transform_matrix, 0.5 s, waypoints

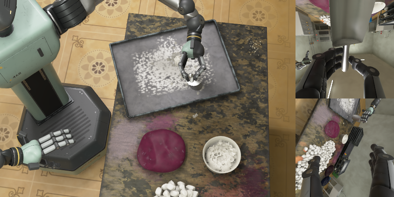R 495 -78 439, 28 78 -56, -13 61 78, 126, tips 0 -75 145, 23 74 147, 0 74 147, -23 74 147. L 495 497 283, 72 -69 -12, 70 70 14, 13, tips 0 18 145, 23 -12 146, 0 -13 146, -23 -14 146. Camera 996 -52 1848, -31 21 -93, 61 80 -2
right matrix: -0.953 -0.127 0.276 0.495 0.145 0.610 0.779 -0.078 -0.267 0.782 -0.562 0.439; gripper: 0.126; thumb: 0.000 -0.075 0.145; index: 0.023 0.074 0.147; middle: 0.000 0.074 0.147; ring: -0.023 0.074 0.147
left matrix: 0.006 0.697 0.717 0.495 0.184 0.704 -0.686 0.497 -0.983 0.136 -0.124 0.283; gripper: 0.013; thumb: 0.000 0.018 0.145; index: 0.023 -0.012 0.146; middle: 0.000 -0.013 0.146; ring: -0.023 -0.014 0.146

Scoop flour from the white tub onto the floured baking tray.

right matrix: -0.702 -0.655 0.279 0.495 -0.238 0.584 0.776 -0.078 -0.671 0.479 -0.566 0.439
left matrix: 0.004 0.714 0.701 0.576 0.302 0.667 -0.681 0.455 -0.953 0.214 -0.213 0.282; gripper: 0.000; thumb: 0.000 -0.011 0.130; index: 0.023 0.004 0.138; middle: 0.000 0.003 0.139; ring: -0.023 0.004 0.139
